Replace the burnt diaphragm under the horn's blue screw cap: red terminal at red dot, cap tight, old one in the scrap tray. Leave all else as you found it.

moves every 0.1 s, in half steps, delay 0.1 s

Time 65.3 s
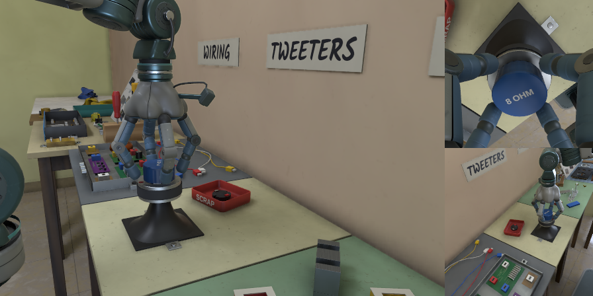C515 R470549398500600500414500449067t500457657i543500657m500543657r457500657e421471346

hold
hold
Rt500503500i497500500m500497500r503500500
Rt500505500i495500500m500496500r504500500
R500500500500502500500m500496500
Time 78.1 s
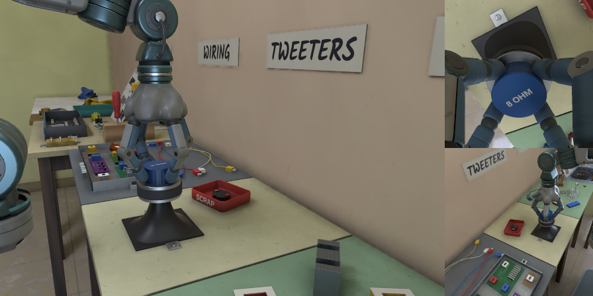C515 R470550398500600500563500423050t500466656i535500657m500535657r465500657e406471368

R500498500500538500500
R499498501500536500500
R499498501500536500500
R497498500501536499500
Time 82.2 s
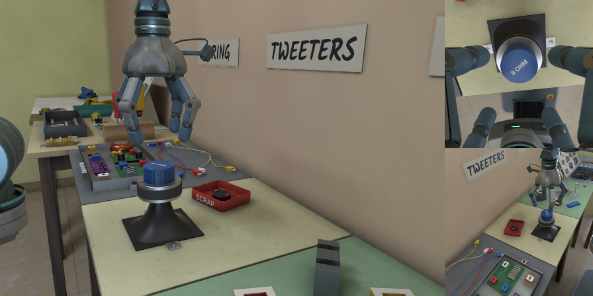C515 R470531398500600500458500409090t500445658i555500657m500554657r446500657e402471373

hold
hold
hold
hold
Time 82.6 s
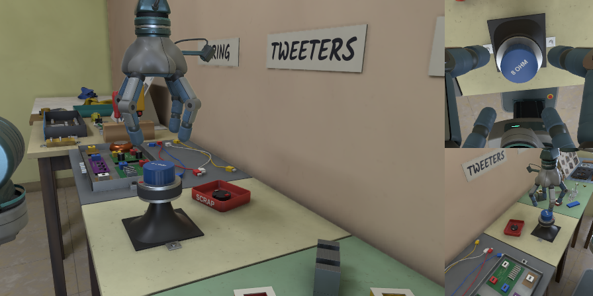C515 R470531398500600500458500409090t500445658i555500657m500554657r446500657e402471373

hold
hold
hold
hold
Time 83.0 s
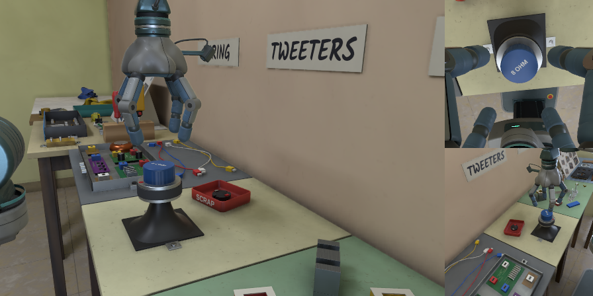C515 R470531398500600500458500409090t500445658i555500657m500554657r446500657e402471373

done
